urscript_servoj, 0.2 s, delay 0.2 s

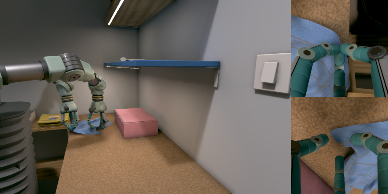R joints 100 -13 -122 58 -84 78 104, 537 118 44, 0 2 -100, -45 89 2, 43, tips 0 -29 147, 26 14 146, -26 15 147. L joints 92 53 -107 129 -124 77 -102, 399 189 32, 9 -20 -98, -93 -37 -1, 0, tips 0 10 143, 5 -4 142, -5 -3 142. Torso joints 289. Base. Camera 355 -887 385, 42 89 -17, 90 -43 1
servoj([1.7401, -0.2272, -2.1288, 1.0131, -1.4640, 1.3649, 1.8087]) # right
rq_move(178) # right
set_thumb([0.000, -0.029, 0.147]) # right
set_index([0.026, 0.014, 0.146]) # right
set_middle([-0.026, 0.015, 0.147]) # right
servoj([1.5996, 0.9209, -1.8679, 2.2487, -2.1592, 1.3376, -1.7798]) # left
rq_move(255) # left
set_thumb([0.000, 0.010, 0.143]) # left
set_index([0.005, -0.004, 0.142]) # left
set_middle([-0.005, -0.003, 0.142]) # left
set_torso([0.289])
set_base([0.000, 0.000, 0.0000])

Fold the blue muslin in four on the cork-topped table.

servoj([1.7375, -0.2245, -2.1280, 1.0039, -1.4641, 1.3698, 1.7435]) # right
set_thumb([0.000, -0.028, 0.146]) # right
set_middle([-0.025, 0.014, 0.147]) # right
servoj([1.5519, 0.8426, -1.8358, 2.3238, -2.2689, 1.3872, -1.4943]) # left
rq_move(242) # left
set_thumb([0.000, -0.006, 0.134]) # left
set_index([-0.013, 0.007, 0.128]) # left
set_middle([0.013, 0.008, 0.128]) # left
set_base([0.000, 0.000, -0.0001])
